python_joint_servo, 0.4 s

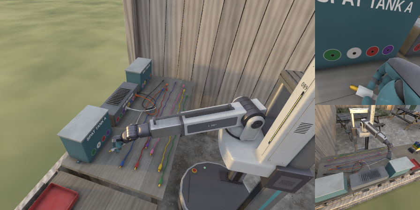R joints -18 80 137 -23 -50 82, 757 189 46, 20 36 -91, 70 -70 -12, 0, tips 16 36 104, 19 59 103, 7 32 71, -8 28 65, -17 31 56. Torso joints 662. Base. Camera 381 748 902, 15 -77 -62, -98 -21 2
arm.servo_j([-0.308, 1.399, 0.137, -0.409, -0.870, 1.431])
arm.gripper.move(0.000)
arm.move_thumb(0.016, 0.036, 0.104)
arm.move_index(0.019, 0.059, 0.103)
arm.move_middle(0.007, 0.032, 0.071)
arm.move_ring(-0.008, 0.028, 0.065)
arm.move_little(-0.017, 0.031, 0.056)
torso.move(0.662)
base.move(0.000, 0.000, 0.000)

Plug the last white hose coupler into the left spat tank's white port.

arm.servo_j([-0.361, 1.420, 0.199, -0.582, -1.166, 1.958])
arm.move_thumb(0.022, 0.060, 0.085)
arm.move_index(0.025, 0.037, 0.084)
arm.move_middle(0.007, 0.033, 0.070)
arm.move_ring(-0.008, 0.029, 0.063)
arm.move_little(-0.017, 0.031, 0.057)
